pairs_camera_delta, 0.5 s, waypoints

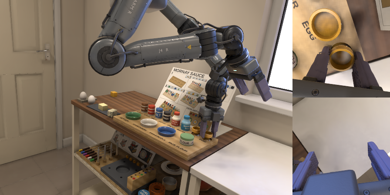R 355 -15 742, 54 78 32, 26 20 -94, 94. L 271 161 994, -8 96 27, 97 2 22, 42. Base. Camera 453, 9 -96 -27

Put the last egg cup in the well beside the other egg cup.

R: position x=+0 y=+0 z=+0 | L: position x=+0 y=+1 z=+0 rotation rx=+0.0 ry=-0.1 rz=-0.1 grip=+11 | base forward=+0 left=+0 turn_left=+0.0
